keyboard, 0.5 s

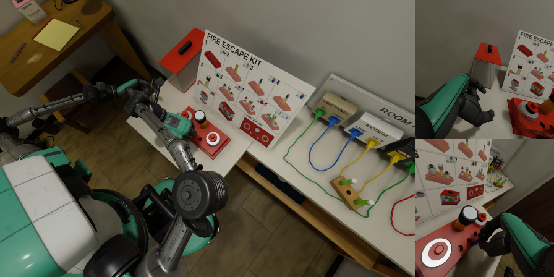R -161 644 259, 3 100 3, 94 -2 -34, 1, tips 15 38 124, 24 53 125, 6 55 125, -10 43 56, -22 42 51. L -330 659 435, 75 61 -25, -33 1 -94, 28, tips 15 -17 124, 15 -76 125, 6 -43 74, -10 -40 66, -21 -39 59. Base. Camera 754, -12 94 33, 99 13 0

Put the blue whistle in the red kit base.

R> d11 f8 w9 k1 l1 x1 little 1 -1 2 L> x1
